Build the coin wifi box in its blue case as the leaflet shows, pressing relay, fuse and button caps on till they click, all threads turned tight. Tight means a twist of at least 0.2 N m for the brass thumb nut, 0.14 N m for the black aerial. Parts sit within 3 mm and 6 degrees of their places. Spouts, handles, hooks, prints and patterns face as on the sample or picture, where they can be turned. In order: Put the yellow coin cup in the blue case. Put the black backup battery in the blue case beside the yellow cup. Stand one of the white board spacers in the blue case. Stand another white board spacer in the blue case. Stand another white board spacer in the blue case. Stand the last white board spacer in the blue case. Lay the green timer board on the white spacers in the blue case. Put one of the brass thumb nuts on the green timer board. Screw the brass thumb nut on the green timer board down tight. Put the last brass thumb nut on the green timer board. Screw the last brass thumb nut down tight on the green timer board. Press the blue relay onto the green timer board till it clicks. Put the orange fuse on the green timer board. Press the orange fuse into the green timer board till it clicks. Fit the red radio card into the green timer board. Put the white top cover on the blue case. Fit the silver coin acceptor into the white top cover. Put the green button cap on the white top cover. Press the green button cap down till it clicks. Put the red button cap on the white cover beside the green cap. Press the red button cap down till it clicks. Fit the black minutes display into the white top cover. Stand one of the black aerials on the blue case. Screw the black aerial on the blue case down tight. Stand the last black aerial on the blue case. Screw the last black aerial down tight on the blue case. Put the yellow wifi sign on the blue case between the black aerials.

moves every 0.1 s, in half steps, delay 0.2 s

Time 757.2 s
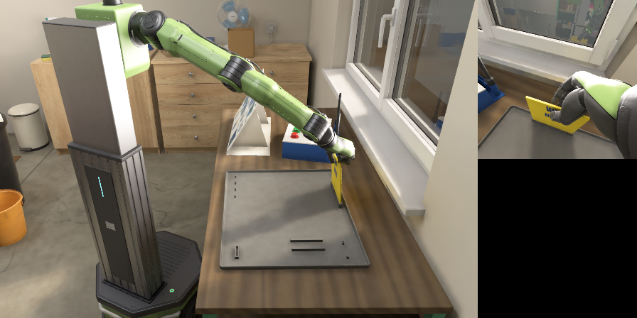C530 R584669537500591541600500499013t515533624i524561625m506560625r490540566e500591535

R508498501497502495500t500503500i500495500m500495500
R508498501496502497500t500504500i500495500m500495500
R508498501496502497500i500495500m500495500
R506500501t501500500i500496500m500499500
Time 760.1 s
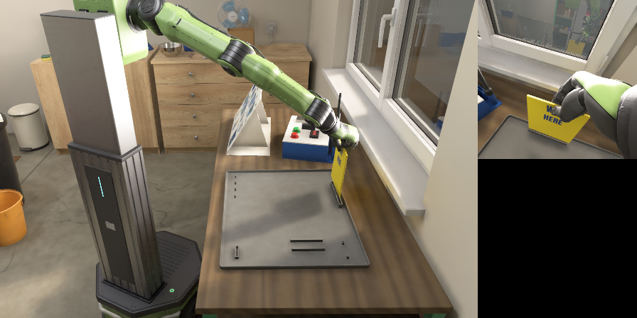C530 R587657537505592538600496498000t515540623i523553625m506553625r490542556e500579536

R500500500
hold
hold
R500480500502496502500
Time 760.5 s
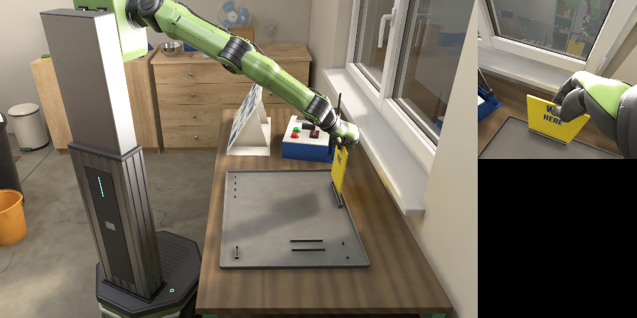C530 R587656537505592538600496498000t515540623i523553625m506553625r490542556e500577536

R502460500503492506500
R504442499505488509500
R502430500507486509500
R502416498509486509500
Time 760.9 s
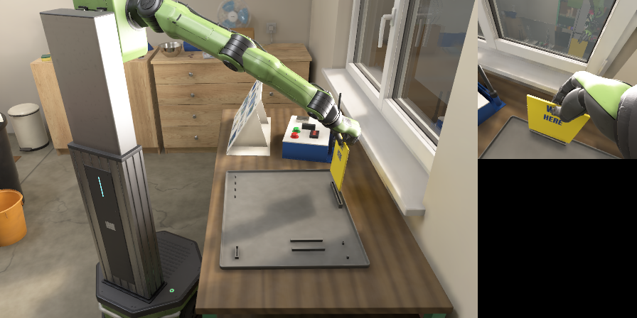C530 R587650537500592539600499501000t515540623i523553625m506553625r490542556e501575536

R502404500509486509500
R500400500507486507500
R500400500505488507500
R500402500503492506500
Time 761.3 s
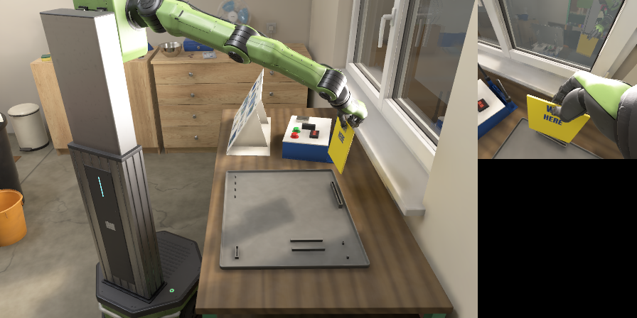C530 R587632537491589544599505512000t515540623i523553625m506553625r490542556e505570539

R500406502503494505500
R503420508502496502500
R506438515t506543472r500501500
R513464520
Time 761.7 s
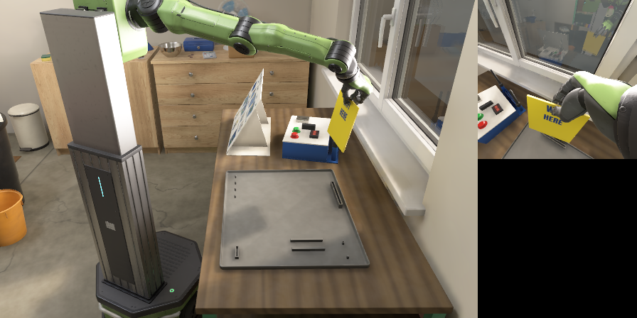C530 R588613537485588545598508517000t515540623i523553625m506553625r490542556e508564543

R517484523500502498500
R512496516
R505498507
hold
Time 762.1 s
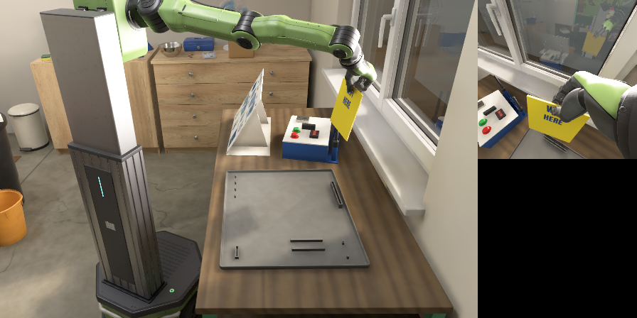C530 R590606541485588545598507517000t514540623i523553625m506553625r490543556e510561546

hold
B500500501
B500500509
B500500523
B500500541
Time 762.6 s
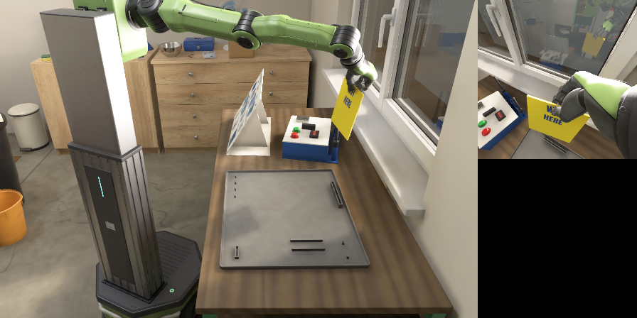C530 R591606542486588546598507517000t514540623i523553625m506553625r490543556e510561547

R501498506 B500500556
R500498508 B500500566
R500498508 B500500571
B500500570
